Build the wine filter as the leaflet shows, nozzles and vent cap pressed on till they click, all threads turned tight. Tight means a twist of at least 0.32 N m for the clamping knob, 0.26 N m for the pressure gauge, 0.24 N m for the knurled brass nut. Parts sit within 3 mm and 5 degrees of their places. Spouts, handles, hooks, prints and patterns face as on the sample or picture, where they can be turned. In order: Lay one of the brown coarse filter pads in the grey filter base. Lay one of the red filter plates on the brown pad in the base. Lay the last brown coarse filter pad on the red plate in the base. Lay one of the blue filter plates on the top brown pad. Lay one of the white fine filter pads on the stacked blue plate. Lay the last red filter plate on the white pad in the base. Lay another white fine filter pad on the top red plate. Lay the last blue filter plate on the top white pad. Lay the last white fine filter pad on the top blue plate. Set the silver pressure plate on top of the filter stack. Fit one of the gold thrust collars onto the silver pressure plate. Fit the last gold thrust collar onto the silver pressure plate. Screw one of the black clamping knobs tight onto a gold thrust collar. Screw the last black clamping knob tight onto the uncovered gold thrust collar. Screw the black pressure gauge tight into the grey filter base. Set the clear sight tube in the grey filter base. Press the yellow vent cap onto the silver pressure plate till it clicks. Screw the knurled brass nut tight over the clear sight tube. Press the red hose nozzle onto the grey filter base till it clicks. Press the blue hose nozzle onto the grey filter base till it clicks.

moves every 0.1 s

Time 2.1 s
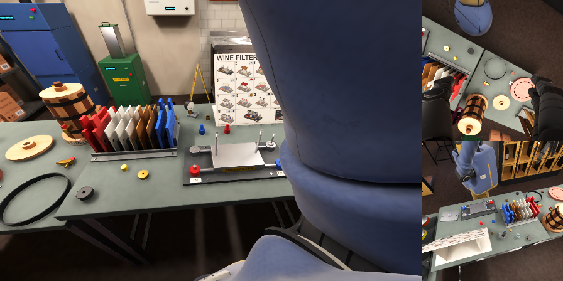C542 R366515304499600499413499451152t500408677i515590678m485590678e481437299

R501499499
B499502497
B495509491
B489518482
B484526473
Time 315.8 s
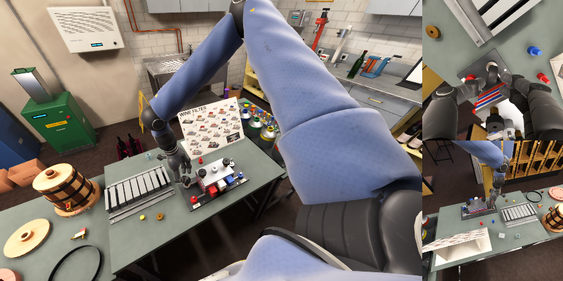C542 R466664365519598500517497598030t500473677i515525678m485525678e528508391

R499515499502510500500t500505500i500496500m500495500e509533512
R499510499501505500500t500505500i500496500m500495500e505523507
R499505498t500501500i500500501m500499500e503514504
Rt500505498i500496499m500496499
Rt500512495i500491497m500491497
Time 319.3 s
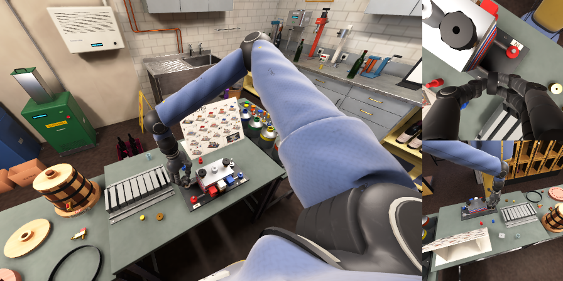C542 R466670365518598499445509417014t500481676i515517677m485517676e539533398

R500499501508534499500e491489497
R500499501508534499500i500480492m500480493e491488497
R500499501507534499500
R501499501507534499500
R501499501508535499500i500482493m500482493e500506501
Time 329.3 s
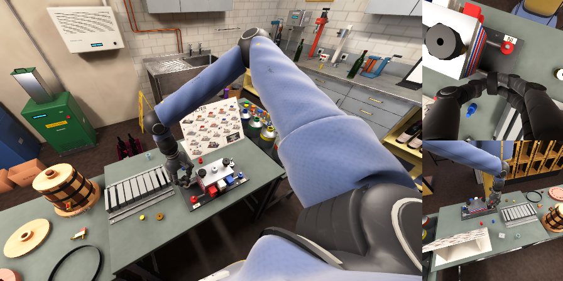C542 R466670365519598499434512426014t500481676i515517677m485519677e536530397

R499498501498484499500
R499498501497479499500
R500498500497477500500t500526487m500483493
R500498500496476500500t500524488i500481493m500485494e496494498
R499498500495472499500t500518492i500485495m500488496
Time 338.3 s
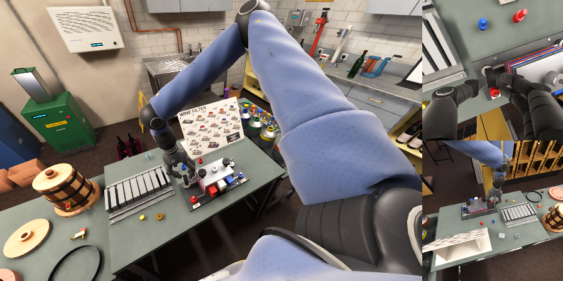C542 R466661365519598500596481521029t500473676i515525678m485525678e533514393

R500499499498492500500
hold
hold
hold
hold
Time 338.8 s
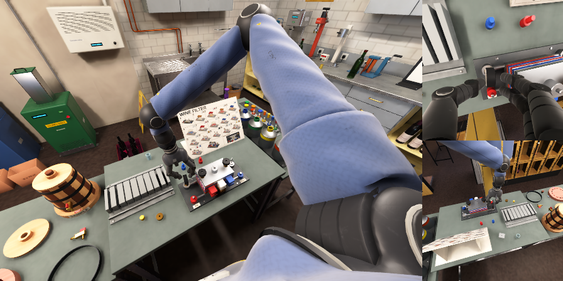C542 R466661365519598500594482528029t500473676i515525678m485525678e533515394

R500507499500497500500
R500516499499495500500t500504500i500496500m500495500
R499515499499496500500t500505500i500495500
R499510499i500495500m500495500
Rt500503499i500497499m500497499
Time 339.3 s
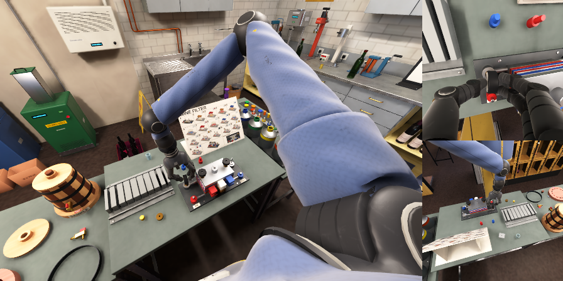C542 R466668365519598499592482534021t500478676i515521678m485521678e532520394

R500500498500497500500t500510496i500492497m500491497
R500498498497483500500t500515495i500489496m500488496
R500498498494469500500t500514495i500488496m500488496
R500498499493463500500t500514495
R500498499493464500500t500510496i500492497m500492497e506510503
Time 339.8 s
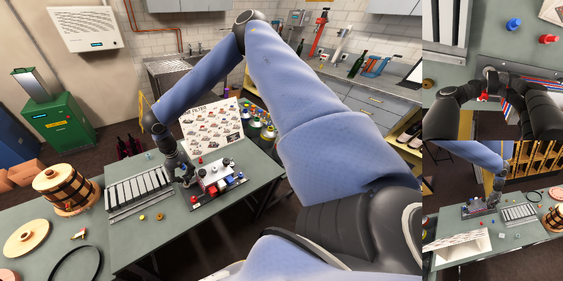C542 R466668365519598500572486568015t500480676i515518677m485517677e531518394

R500498498496478500500t500504498i500498499m500498499
Rt500499500i500501500m500501500
Rt500498500i500503500m500503500
Rt500497500i500504500m500504500
Rt500497500i500504500m500504500
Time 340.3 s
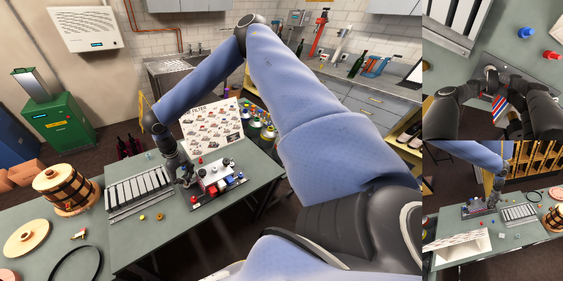C542 R466668365519598500557489581021t500477676i515521677m485520678e532521395

R499499499500500500500m500504500
Rt500498500m500503500
R500499499501500500500t500500501m500501500
R500499498507499503500i500500501
R500498496512499506500
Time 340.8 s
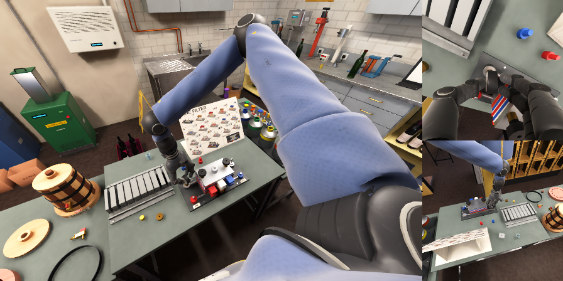C542 R466668365517598505557486581026t500475677i515524677m485524678e532520395

R501498496511499506500
R501498497507499504500t500499499
Rt500499500
hold
hold
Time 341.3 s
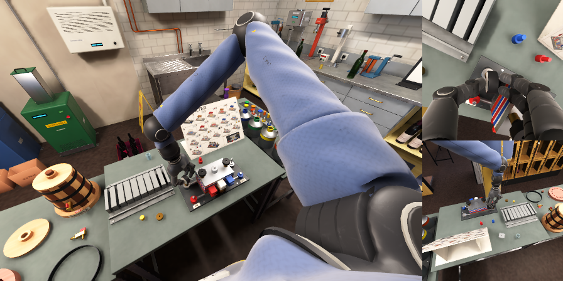C542 R466668365511598516557481580027t500474677i515524678m485524678e531520395

Rt500506500i500495500m500496501
hold
Rt500506500i500495500m500496500
Rt500502499i500499499m500499499
Rt500510495i500493497m500493497
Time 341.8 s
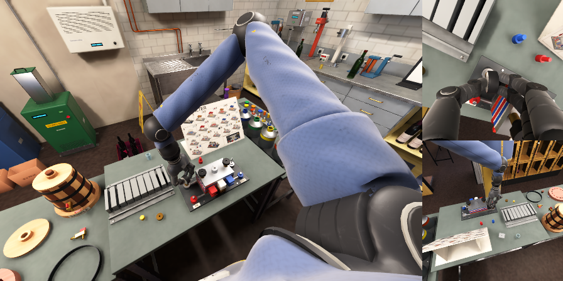C542 R466668365511598516557481580019t500478677i515520678m485519678e531520395

Rt500519491i500486494m500487495
Rt500525488i500481492m500482493
Rt500528486i500479491m500481492
Rt500528486i500479491m500481492
Ri500479491
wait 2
R500498499501493500500
R500498499501486500500
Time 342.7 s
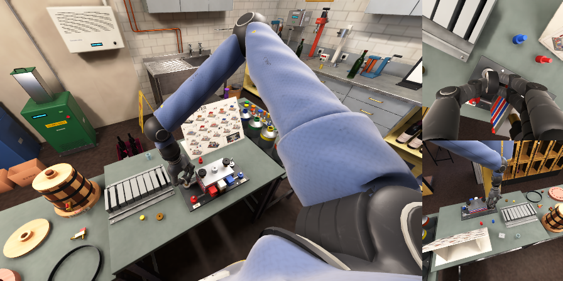C542 R466668365510598516554481582015t500480676i515518677m485517677e532520395

R500498498501483500500
R501498498500482499500
R501498499500483499500
R500498499500483500500e516508504
R501498498500483500500e521517506
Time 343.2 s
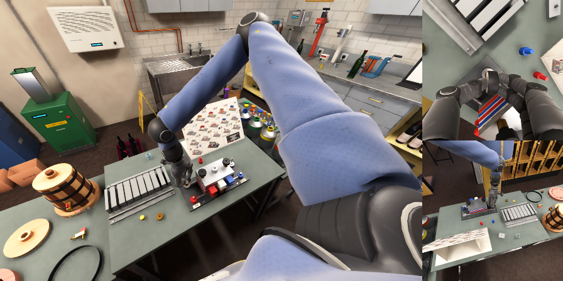C542 R467668365505598518524481595015t500481676i515518677m485517677e536521395

R501497499501484500500
R500495499501490500500
R499494498500498500500
R499495498500508500500
R499496499501515500500
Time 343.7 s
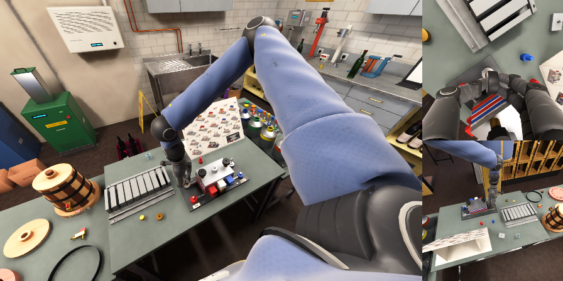C542 R466667365503598519515481597014t500481676i515518677m485517677e539522396

R499497499501518500500
R499497499500518500500
R499497499500518500500
R499497498500518500500
R499497499500518500500
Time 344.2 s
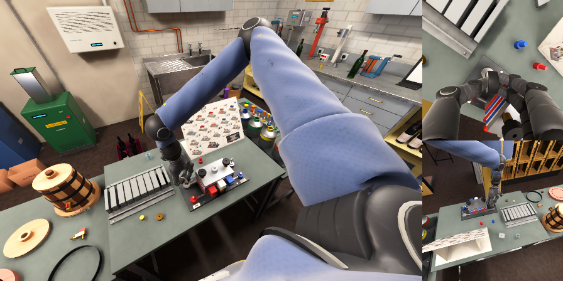C542 R466666365509598517547481586014t500481676i515518677m485517677e536523396

R499497499500518499500m500480492e492493498
R499497499500518499500
R498496499501518500500e497498499
R499497499501518500500e499501500
R500497499500518500500
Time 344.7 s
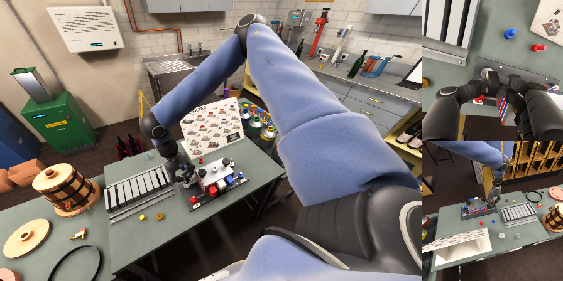C542 R466665365515598513574480564014t500481676i515518677m485517677e532521395

R499497499500518500500
R499498499500518500500
R499498499500518500500
R499498500500518500500
R500499499500518500500
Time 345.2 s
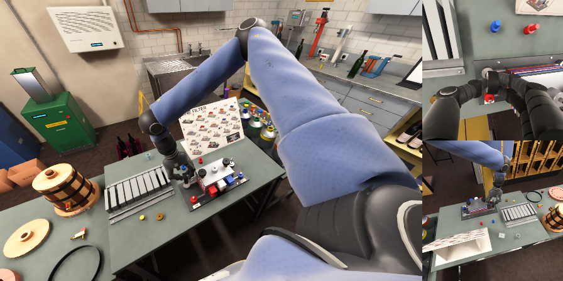C542 R466665365518598507592480535014t500481676i515518677m485517677e534524396

R500499499501518500500e503504501
R499498499501518500500
R499498499500518500500
R500499500500518500500
R500499500500518500500
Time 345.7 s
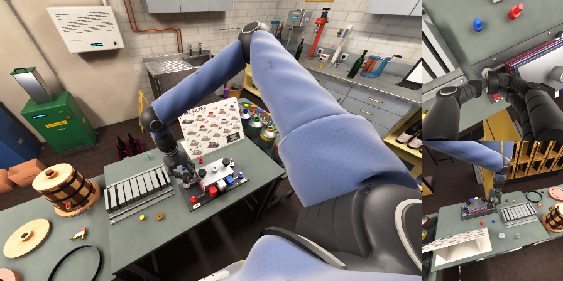C542 R466665365520598501598480500014t500481676i515518677m485517677e536526397

R499498499500518500500
R499498499500518500500e510505502
R500498499500518500500
R500498499500518500500
R500499499500518500500
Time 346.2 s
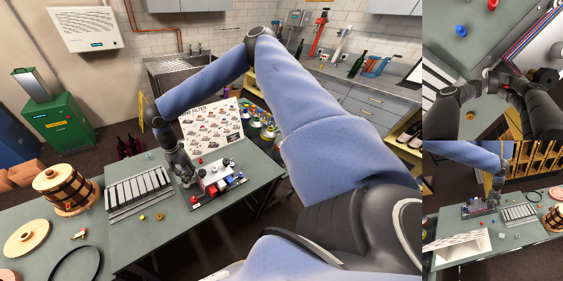C542 R466665365518598494592480466014t500481676i515518677m485517677e541529397

R499499499500518500500
R499499499501518500500e512505502
R500498499501516500500
R500498499500510500500
hold
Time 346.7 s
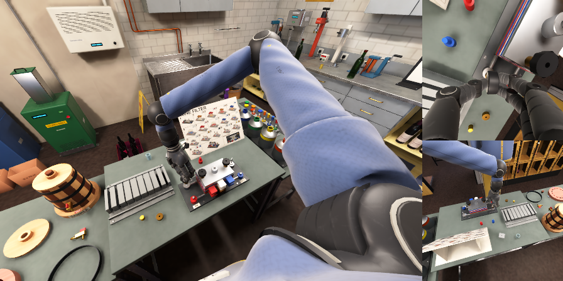C542 R466665365516598489578481440014t500481676i515518677m485517677e546532398

Rt500527487m500479491
hold
hold
R501500496500498501500
R502502495499497502500
R501503497499498502500
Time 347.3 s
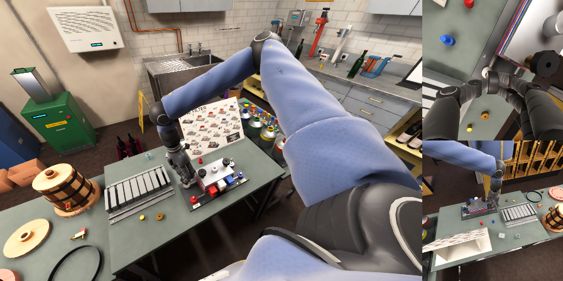C542 R467666364514598488579481442014t500481676i515518677m485517677e547533398

R500502500500499501500
R499501500
R499501499
R499502499
R499502499
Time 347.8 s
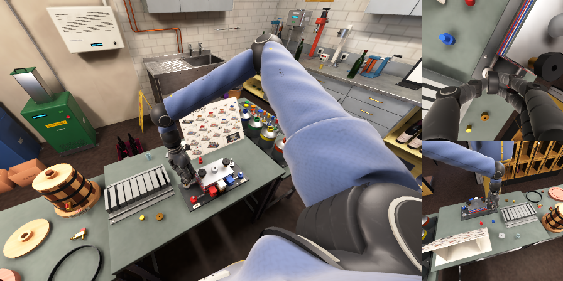C542 R466667365514598488580482443014t500481676i515518677m485517677e548534398

R500501498
hold
hold
hold
R499499499
R499501499
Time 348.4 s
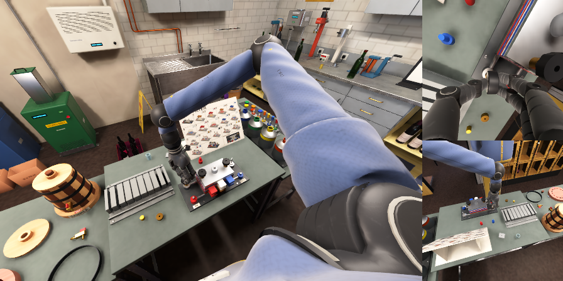C542 R466668365514598488580482443014t500481676i515518677m485517677e547534398

R500502498
R500502498
R500499498
hold
hold
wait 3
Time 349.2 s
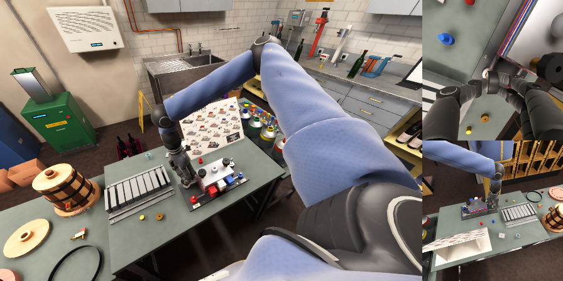C542 R467669365514598489580482443014t500481676i515518677m485517677e548535398

R499499498504518497500t500522491i500483494m500483492
R499499497508537495500t500517493i500487496m500486494
R499499497510543495500t500514495i500489497m500488496e497506501
R499499497510543495500t500513496i500491497m500490497
R500497497510535496500t500507498i500495498m500495498e493501500
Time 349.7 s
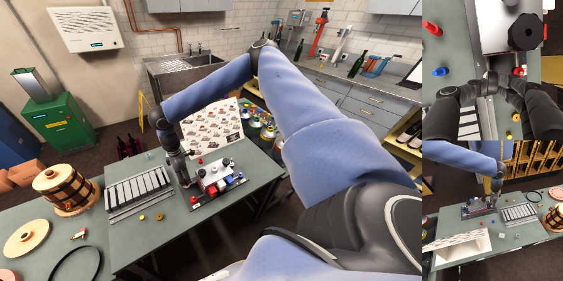C542 R466669364515599494525490404015t500479677i515518678m485516676e546537399

R500494498509518497500t500501500i500500499m500499500e486490498
R502494498506504498500t500500499i500502500m500501500e486484497
R506496497503500499500t500498499i500503500m500502500e494486497
R508500496t500497499i500504500m500503500e503493499
R509502494t500494499i500508500m500508500e505500500
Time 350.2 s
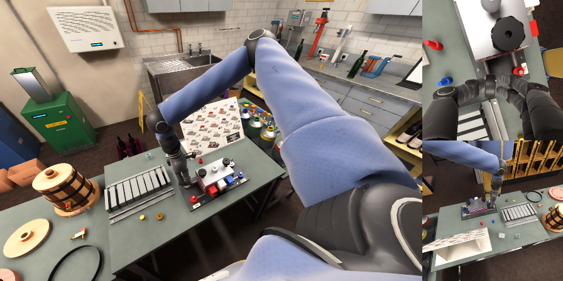C542 R469668364517599500516497401024t500474677i515521677m485520677e542531398

R508502492t500487499i500514500m500515501
R507501491t500487499m500514501
R508500487t500489500i500509501
R510499481500499500500t500497501
R508499477
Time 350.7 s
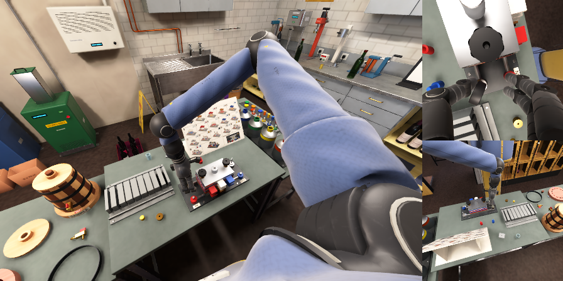C542 R474669357517599500517497401056t500457677i515535678m485534678e544532398

R500500474500499499500t500505500
R489499477500498499500t500506500
R479499483t500507499e476500499
R472500491499498500500t500505500e475500498
R471500503
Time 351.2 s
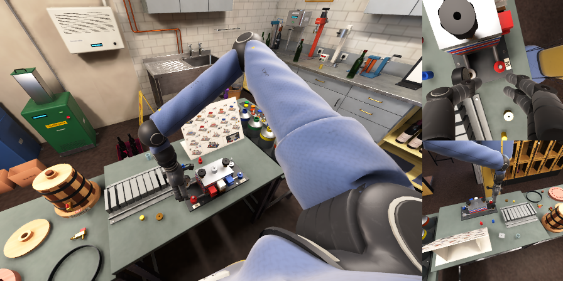C542 R466669349517598500518497402046t500467676i515535678m485535678e532533398

R477500513499497500500t500498501
R486500520
R496499523499499500500t500495500
R506498523499499500500t500495500
R514498519500498500500t500495500
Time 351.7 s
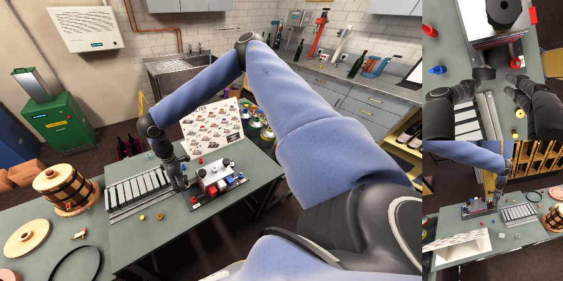C542 R463669360518598499522495402049t500464676i515535678m485535678e533533397

R521499512e526497502
R524499502501499500500e523497501
R524498492t500499500e521499501
R519498483500499500500e515502501
R511499476t500502500e504503501
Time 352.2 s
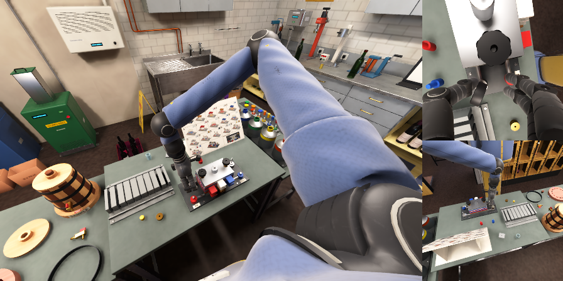C542 R475669358517599500524496403054t500459677i515535678m485535678e544531398

R501499473500499500500t500503500
R490500474499498499500t500505500
R482500480
R473500489499498500500t500504500
R471500500
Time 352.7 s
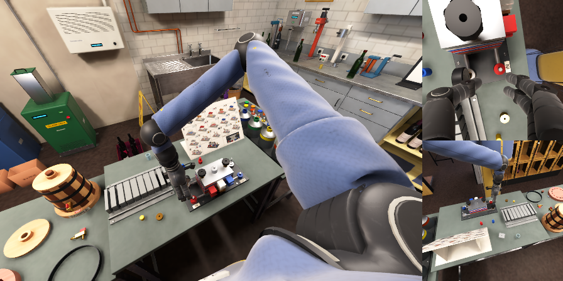C542 R467669349517599500526496403046t500466676i515535678m485535678e533533398

R475500511499498500500t500498501
R484500519499498500500e497498499
R494499523500498500500t500496501
R503498523t500495500
R512498521500499500500
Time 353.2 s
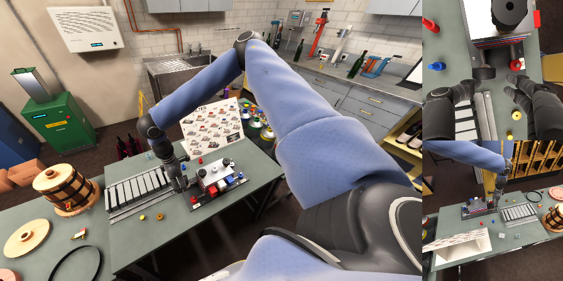C542 R463669360518598499529494404049t500464677i515535678m485535678e533532397

R519499514500498500500t500496500
R524499505
R525499494500499500500
R521499484500499500500e514499500
R513499477500499500500t500502500
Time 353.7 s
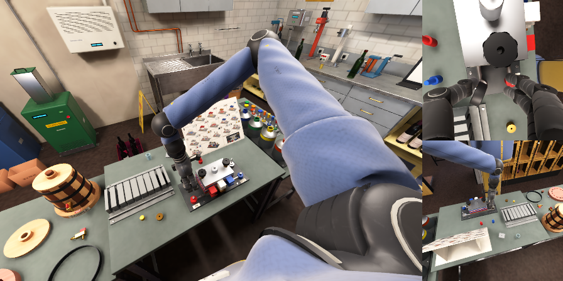C542 R475669358517599500531494405054t500459677i515535678m485535678e544531398

R503498474t500503500
R493499475500499499500t500504499
R483499479t500505499
R474500485499498500500t500504499
R471501496499497500500
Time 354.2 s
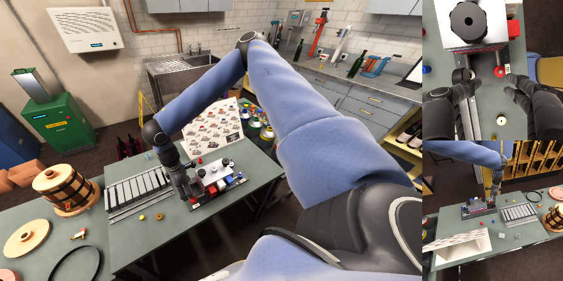C542 R468669349517599500532495406046t500466676i515535678m485535678e534532398

R474501508499497499500
R481500517t500497501e495498500
R491499523499498500500t500496501e505496500
R501498524
R510498522500499501500t500496501
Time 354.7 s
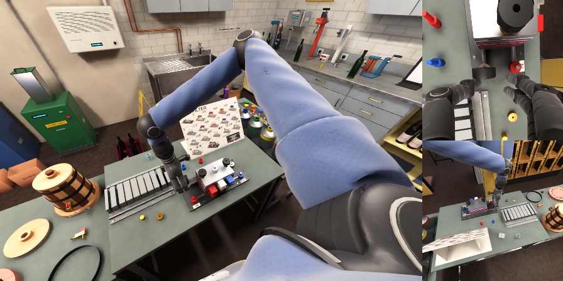C542 R464669359518598499536493407048t500465676i515535678m485535678e533531397

R519499516t500496501
R524499507500498500500
R525499496
R521499486
R515499478500499500500t500502500e506500500
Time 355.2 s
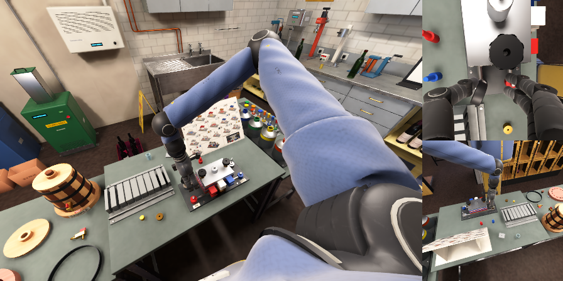C542 R475669359517599499538493408053t500459677i515535678m485535678e545531398

R506499475
R495498475500499499500t500504500
R489499479500498499500t500505499
R487500486
R492498494499497500500
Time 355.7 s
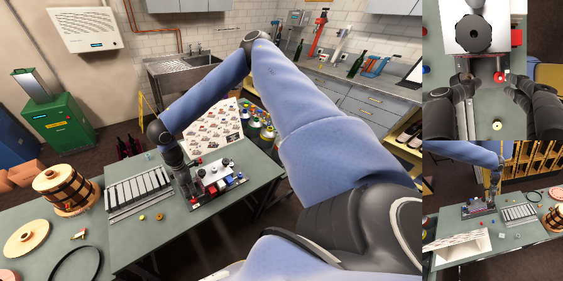C542 R473669350517598500539493408047t500466676i515535678m485535678e538532398

R499491500
R502482501
R502475499t500498500
R498477503499496499500t500505500i500494499m500493500
R492490512498489499500t500504500m500491500e501491498
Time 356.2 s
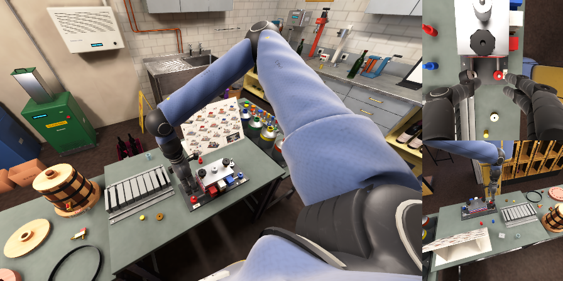C542 R473660352517598500545492411044t500466676i515533678m485532678e541525397

R488501518497484500500t500504501i500495500m500496501e499497499
R487504521497482500500t500504500i500496500m500496500
R488504521497482500500t500505500i500496500
R488505520497482500500t500503500i500499500
R490504516497480500500t500507498i500492498m500491498
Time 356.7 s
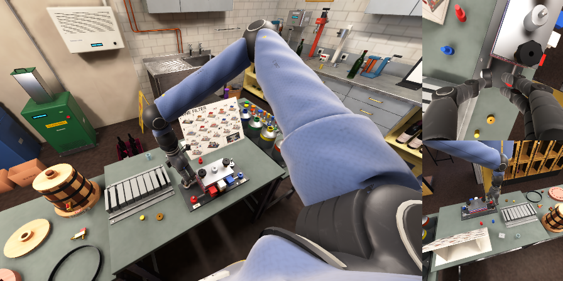C542 R467663364518598499573486433031t500474676i515528678m485526678e540525396

R495502507497476500500t500515495i500486496m500486496
R498499500496473501500e498495498
R499498498495472501500t500493503i500504502m500506502
R500498498496478500500
R500499499499489500500t500488504
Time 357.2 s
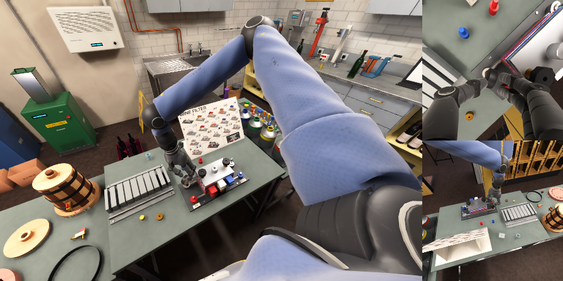C542 R466663365518598500595483472025t500476676i515523678m485523678e538522396

R500499499
hold
hold
R500499498501510500500
R500500498503519500500
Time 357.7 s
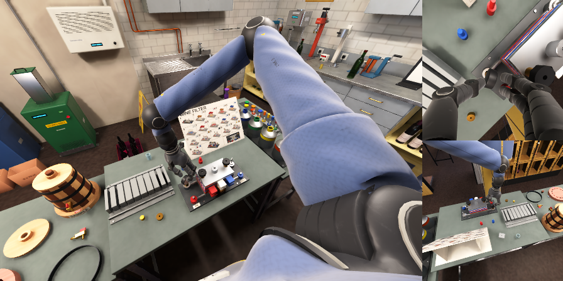C542 R466663365517598500592484463029t500473677i515525678m485525678e538523396

R500508499504520500500
R499515499503516500500t500505500i500496500m500496500e498514503
R499514499502510500500i500495500m500495500e497511502
R500510498501505500500t500505500i500495500m500495500
R500505498t500505500i500495500m500495500
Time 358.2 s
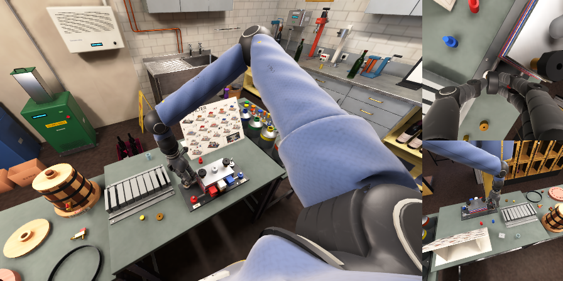C542 R467670365518598499581485444020t500478677i515521678m485520678e537528397

R500500499501502500500t500501500i500499500m500499500
R500498499501506500500t500511495i500492497m500492497
R500499498502509500500t500522489i500484493m500485493
R500499498502511500500t500525488i500481492m500482492
R500498498502512500500i500483493
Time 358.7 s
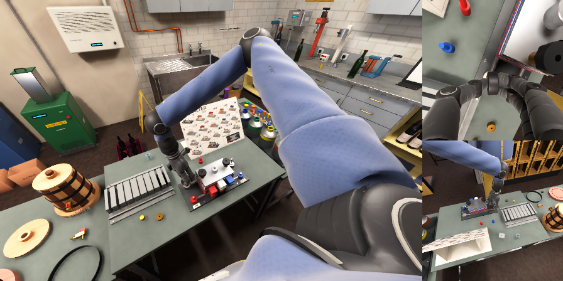C542 R467670365517598499572487432015t500481676i515517677m485518677e538529397

R500497498502512500500t500526487i500481492m500480492
R500497498503512500500
R500498498503512499500
R499498498502512499500
R499497498502512500500e501500500
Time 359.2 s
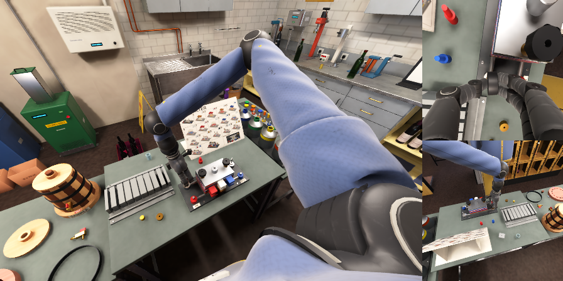C542 R467670364518598499555490417014t500481676i515517677m485518677e538531397

R500497498503512500500
R500497498502509500500
R499497498501506500500i500483493
R499498498501505499500
R499497498502505499500
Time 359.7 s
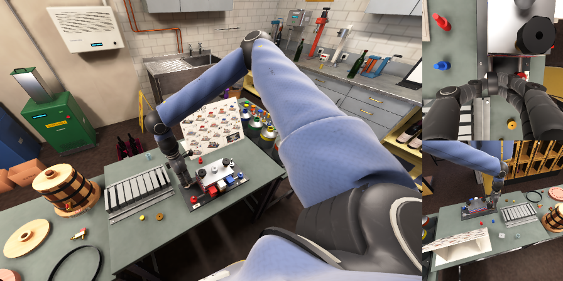C542 R466670364517598499544491410014t500481676i515516677m485518677e539531397

R499497498502505500500
R500498498501504500500
R500497498501504500500
R499497498501505499500
R499498498501505499500t500526488i500485494
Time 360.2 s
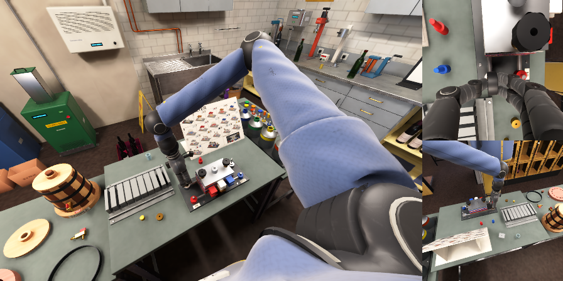C542 R466670364517598499537492407014t500481676i515516677m485518677e539532397

R499497498502505500500
R500497498502505500500
R500498498501505499500
R499498498502509499500t500525488i500486494m500481493
R500499499500499500500
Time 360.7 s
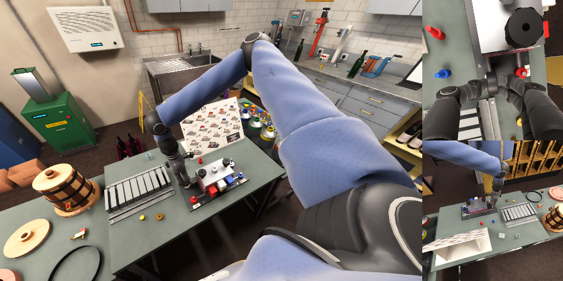C542 R466670364517598499529494405015t500480676i515515677m485519677e539533398

hold
hold
hold
hold
R500498498501504500500
R501497498502506500500
